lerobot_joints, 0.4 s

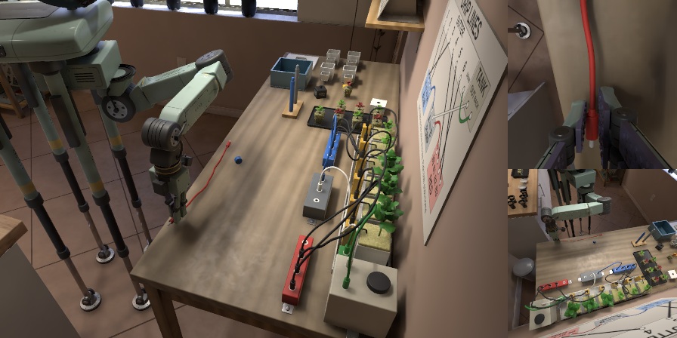R joints 8 112 87 105 68 86 -173, 436 -432 42, -2 -3 -100, 86 -51 0, 10. Torso joints 585. Base. Camera 610 -1104 724, 4 78 -63, 100 -6 -1
{"j1.pos": 7.9, "j2.pos": 111.8, "j3.pos": 86.5, "j4.pos": 104.9, "j5.pos": 67.7, "j6.pos": 85.8, "j7.pos": -172.5, "grip.pos": 9, "t1.pos": 585.2, "forward.pos": 0.0, "left.pos": 0.0, "turn_left.pos": 0.0}

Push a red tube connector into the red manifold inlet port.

{"j1.pos": 28.1, "j2.pos": 111.4, "j3.pos": 92.9, "j4.pos": 78.9, "j5.pos": 68.5, "j6.pos": 91.1, "j7.pos": -165.2, "grip.pos": 0, "t1.pos": 585.2, "forward.pos": 0.1, "left.pos": 0.2, "turn_left.pos": 0.0}
